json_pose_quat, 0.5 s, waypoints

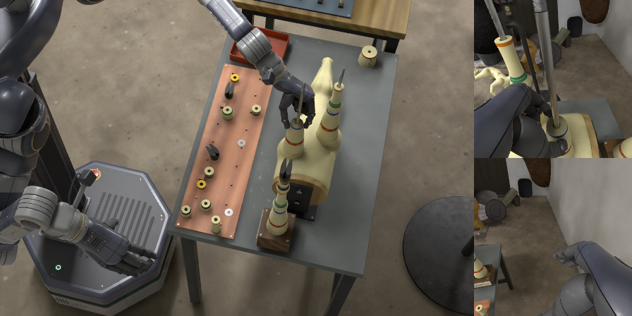R 351 -337 442, 25 43 -87, 87 -50 0, 96, tips 15 -12 123, 21 106 124, 4 106 125, -13 107 122, -28 104 102. L 624 121 296, 13 -49 -86, -96 -27 1, 20, tips 15 -22 125, 15 -68 126, 6 -45 62, -10 -42 56, -22 -42 51. Base. Camera 685 -826 1847, -11 46 -88, 97 25 1
{"right": {"position": [0.351, -0.337, 0.442], "rotation": [0.129, -0.836, -0.484, -0.222], "gripper": 0.096, "thumb": [0.015, -0.012, 0.123], "index": [0.021, 0.106, 0.124], "middle": [0.004, 0.106, 0.125], "ring": [-0.013, 0.107, 0.122], "little": [-0.028, 0.104, 0.102]}, "left": {"position": [0.624, 0.121, 0.296], "rotation": [0.162, 0.771, -0.581, 0.206], "gripper": 0.020, "thumb": [0.015, -0.022, 0.125], "index": [0.015, -0.068, 0.126], "middle": [0.006, -0.045, 0.062], "ring": [-0.010, -0.042, 0.056], "little": [-0.022, -0.042, 0.051]}, "base": [0.000, 0.000, 0.000]}

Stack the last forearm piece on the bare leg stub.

{"left": {"position": [0.600, 0.165, 0.288], "rotation": [0.165, 0.760, -0.596, 0.201], "gripper": 0.038, "thumb": [0.015, -0.010, 0.125], "index": [0.015, -0.083, 0.126], "middle": [0.006, -0.044, 0.068], "ring": [-0.010, -0.040, 0.061], "little": [-0.021, -0.039, 0.055]}}
